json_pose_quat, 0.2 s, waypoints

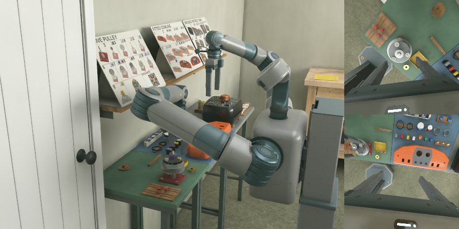R 432 -404 1155, 0 0 -100, 0 -100 0, 128. L 496 -104 950, 0 0 -100, 79 -61 0, 101. Camera -115 1371 1632, 38 -87 -31, -92 -40 0
{"right": {"position": [0.432, -0.404, 1.155], "rotation": [0.001, -1.000, 0.000, 0.001], "gripper": 0.128}, "left": {"position": [0.496, -0.104, 0.950], "rotation": [0.002, 0.897, 0.442, -0.002], "gripper": 0.101}}

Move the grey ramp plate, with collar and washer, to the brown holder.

{"right": {"position": [0.432, -0.404, 1.154], "rotation": [0.000, -1.000, 0.000, 0.001]}, "left": {"position": [0.507, -0.082, 0.940], "rotation": [0.001, 0.979, 0.204, 0.002]}}
